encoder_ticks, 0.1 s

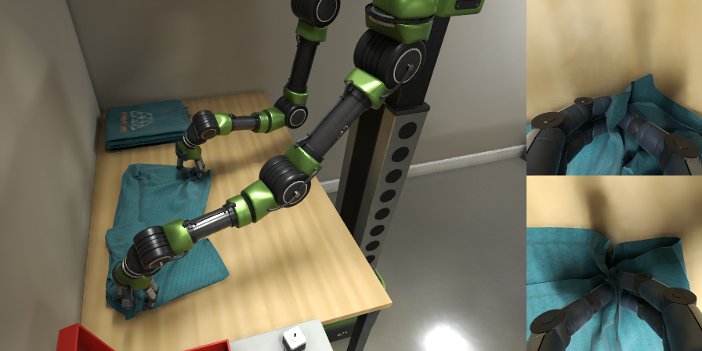R joints -15 5 100 -24 -72 -141, 544 -141 838, 1 0 -100, -92 39 0, 1, tips 0 -8 145, 12 9 146, -12 11 146. L joints 13 39 48 23 -53 142, 741 340 838, 1 0 -100, 96 -28 1, 1, tips 0 8 145, 12 -10 146, -12 -9 146. Torso joints 639. Base. Camera 593 939 1716, -22 -74 -64, -96 28 1
1877,2104,3184,1769,1223,440,1,0,-8,145,12,9,146,-12,11,146,2198,2495,2596,2314,1442,3665,1,0,8,145,12,-10,146,-12,-9,146,639,0,0,2048

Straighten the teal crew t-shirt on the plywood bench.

1879,2106,3183,1771,1221,437,0,0,24,123,12,-15,133,-12,-16,133,2198,2492,2600,2313,1439,3667,0,0,-23,124,12,17,133,-12,17,133,638,0,0,2048
